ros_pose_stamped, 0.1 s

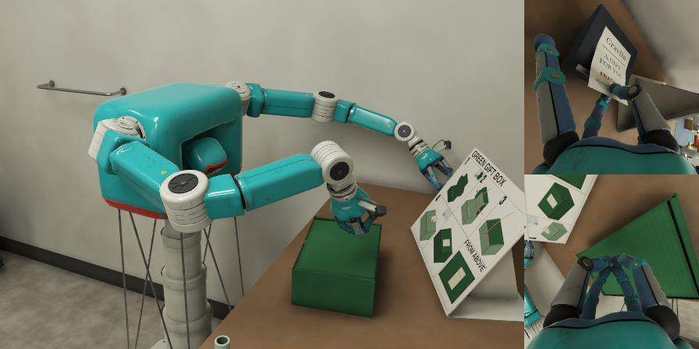R 598 -112 1021, 20 47 -86, -89 -29 -36, 5, tips 0 -9 123, 9 0 123, 0 9 123, -10 0 123. L 721 437 952, 74 -25 -63, 65 2 76, 0, tips 0 4 122, 87 0 116, 0 -4 122, -86 0 116. Base. Camera 848 -1068 1524, -43 83 -36, 89 46 0
right_pose: {position: {x: 0.5976, y: -0.1121, z: 1.0211}, orientation: {x: -0.800, y: 0.539, z: 0.048, w: 0.258}}
right_gripper: {position: 0.0047}
right_thumb: {thumb_x: 0.0000, thumb_y: -0.0090, thumb_z: 0.1235}
right_index: {index_x: 0.0092, index_y: 0.0000, index_z: 0.1233}
right_middle: {middle_x: 0.0000, middle_y: 0.0091, middle_z: 0.1233}
right_ring: {ring_x: -0.0095, ring_y: 0.0000, ring_z: 0.1231}
left_pose: {position: {x: 0.7208, y: 0.4372, z: 0.9521}, orientation: {x: 0.670, y: 0.605, z: 0.209, w: 0.377}}
left_gripper: {position: 0.0000}
left_thumb: {thumb_x: 0.0000, thumb_y: 0.0045, thumb_z: 0.1224}
left_index: {index_x: 0.0873, index_y: 0.0000, index_z: 0.1159}
left_middle: {middle_x: 0.0000, middle_y: -0.0043, middle_z: 0.1223}
left_ring: {ring_x: -0.0865, ring_y: 0.0000, ring_z: 0.1163}
base: {forward: 0.0000, left: 0.0000, turn_left: 0.000}

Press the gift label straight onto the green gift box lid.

right_pose: {position: {x: 0.5974, y: -0.1122, z: 1.0213}, orientation: {x: -0.800, y: 0.539, z: 0.048, w: 0.259}}
right_gripper: {position: 0.0045}
right_thumb: {thumb_x: 0.0000, thumb_y: -0.0087, thumb_z: 0.1234}
right_index: {index_x: 0.0087, index_y: 0.0000, index_z: 0.1231}
right_middle: {middle_x: 0.0000, middle_y: 0.0087, middle_z: 0.1232}
right_ring: {ring_x: -0.0096, ring_y: 0.0000, ring_z: 0.1232}
left_pose: {position: {x: 0.7206, y: 0.4369, z: 0.9862}, orientation: {x: 0.670, y: 0.605, z: 0.208, w: 0.377}}
left_thumb: {thumb_x: 0.0000, thumb_y: -0.0075, thumb_z: 0.1148}
left_index: {index_x: 0.0842, index_y: 0.0000, index_z: 0.1179}
left_middle: {middle_x: 0.0000, middle_y: 0.0122, middle_z: 0.1106}
left_ring: {ring_x: -0.0823, ring_y: 0.0000, ring_z: 0.1187}
